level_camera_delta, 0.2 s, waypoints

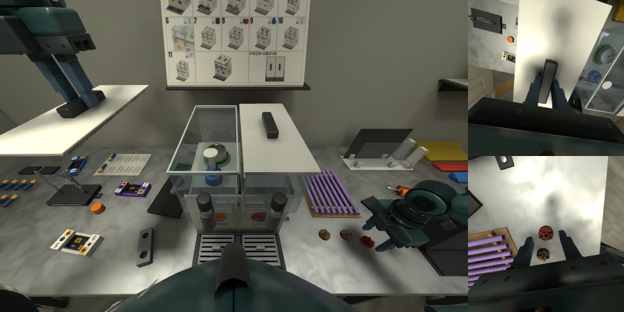R 427 500 193, 0 100 -1, 0 -1 -100, 51. L -277 110 281, 1 100 0, 100 -1 0, 21. Base. Head 0 41. Camera 531, 0 66 75, 100 0 0

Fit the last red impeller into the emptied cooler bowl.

R501517500500500500500 L500499500500500500479 B500500500 E500500
